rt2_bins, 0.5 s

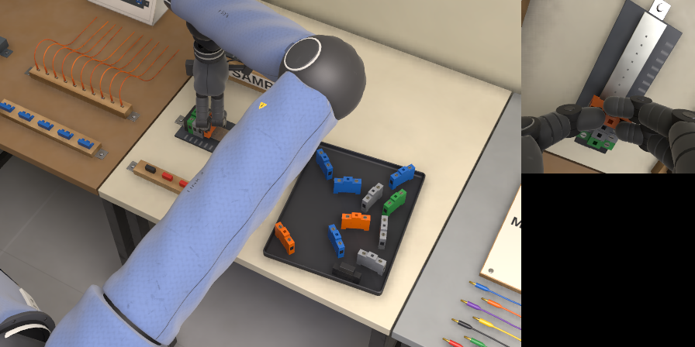R 717 188 881, -2 -2 -100, -76 -65 3, 4, tips 0 -15 158, 15 4 157, -15 19 161. Base. Camera 27 -706 2181, 40 44 -80, 72 -69 -2

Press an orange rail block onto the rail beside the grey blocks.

0 127 130 117 127 128 128 255 128 128 128 128 128 128 128 128 128 128 128 128
